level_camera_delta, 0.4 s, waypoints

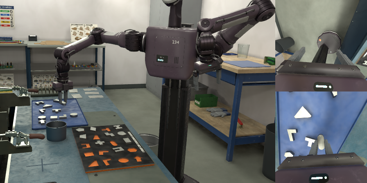R -419 561 1811, 0 100 0, 76 0 65, 21. L 349 340 1469, 17 96 21, -91 23 -34, 110. Base. Camera 621, 1 26 97, 100 -4 0

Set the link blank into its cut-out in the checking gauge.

R590495375500507500479 L500501499 B500500500
